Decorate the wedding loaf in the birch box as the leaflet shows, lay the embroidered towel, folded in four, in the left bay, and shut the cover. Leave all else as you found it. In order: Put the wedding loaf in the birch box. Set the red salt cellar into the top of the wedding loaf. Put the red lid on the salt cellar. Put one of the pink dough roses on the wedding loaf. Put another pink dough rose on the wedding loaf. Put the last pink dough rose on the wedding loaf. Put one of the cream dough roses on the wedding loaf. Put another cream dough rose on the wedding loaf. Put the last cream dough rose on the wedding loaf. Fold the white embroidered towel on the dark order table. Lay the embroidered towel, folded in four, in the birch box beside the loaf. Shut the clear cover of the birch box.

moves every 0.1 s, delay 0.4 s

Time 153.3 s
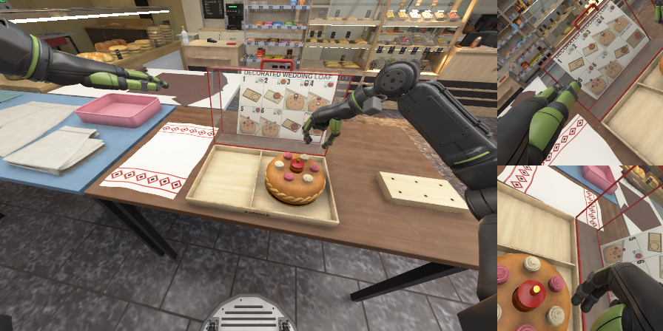C545 R556579352500600500419500558034t515522624i523571625m506571625r490540566l479539559e616563285 L442546330509599515451517415029t555396574i527356596m504347602r482355597l460375583e378554270

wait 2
Rt500498501i500503501m500501500
Rt500489502i500514503m500509501r500498507l500500502
Rt500476501i499522502m499521502r499505533l501498520
Rt501471499i498528499m498528501r496537554l498517544
Rt501476497i498519497m498522500r499563546l494553544
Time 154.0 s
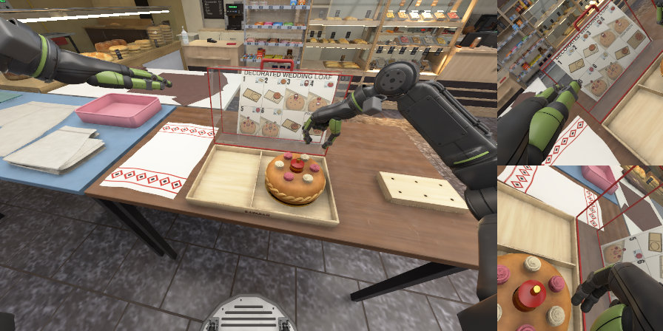C545 R556579352500600500419500558034t515522624i523571625m506571625r490540566l479539559e616563285 L443546331509598515451517415029t555396574i527356596m504347602r482355597l460375583e380554272

Ri499512497m499516498r499560522l491564523
Rr498535502l495544502
Rr499514498l499521493
Rl500508496
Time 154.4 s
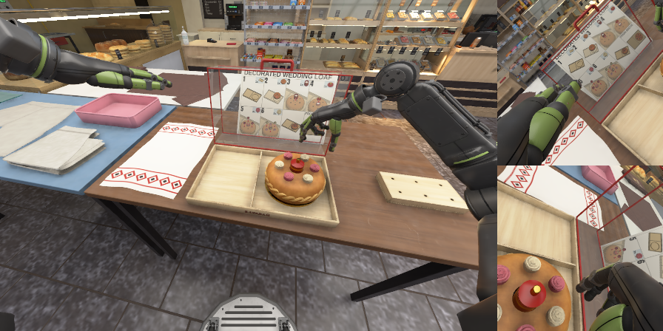C545 R556579352500600500419500558085t515496625i522598626m505595627r490556612l479543593e616563285 L443547331509598515451517415029t555396574i527356596m504347602r482355597l460375583e380554272

Rl500505497
hold
Lt506504502i499503504m500500501
Lt521524514i498512512m500508508r501503504l500501501
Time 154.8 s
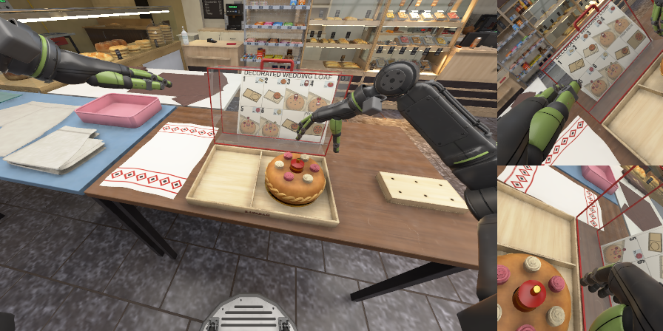C545 R556579352500600500419500558096t515488623i522605624m504606626r488606622l472601604e616563285 L443547331509598515451517415029t555396574i527356596m504347602r482355597l460375583e380554272

Lt519553533i496525521m500522516r502513513l502504506
Lt493580545i495532523m500535519r503521517l506509510
Lt448591536m500533513r504526517l510515515
Lt446567519m500524508r503519511l509515513
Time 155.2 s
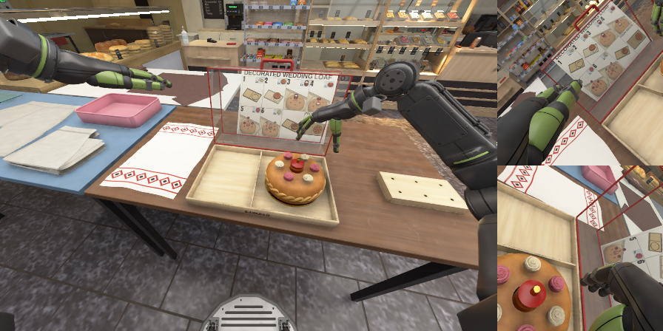C545 R556579352500600500419500558096t516488623i522605624m504606625r487607621l472602604e616563285 L443547331509598515451517415030t556397575i527357597m504347602r482355597l460375583e380554272

Lt458538502i500506503m500513503r502515507
Lt482516497r501511504l502504503
Lt491507498i500502501
hold
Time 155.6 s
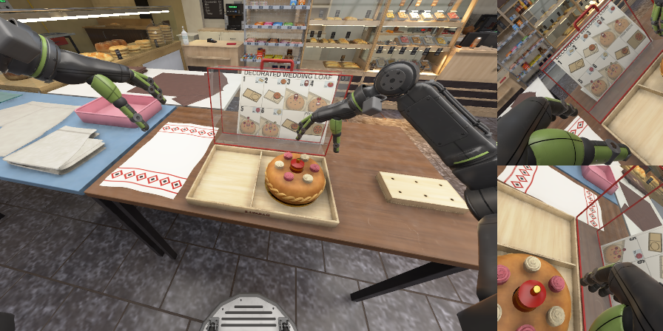C545 R556579352500600500419500558096t516488623i522605624m504606625r487607621l472601604e616563285 L443547331509598515451517415074t559473621i522388621m504380622r485376614l466386595e380554272

hold
B500502499
B501509497
B501519494
